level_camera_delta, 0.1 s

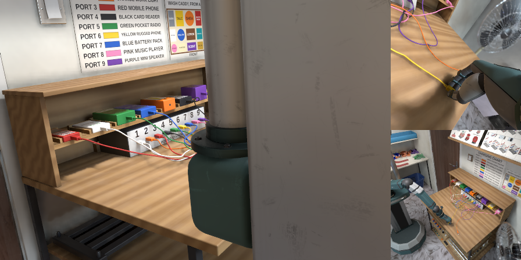R 301 317 993, -9 99 6, 24 -3 97, 5, tips 15 34 124, 25 55 125, 7 54 125. Base. Camera 1117, -2 25 97, 100 8 0

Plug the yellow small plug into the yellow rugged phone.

R511499505500502500495t502514495i498493497m499493497 B500500500
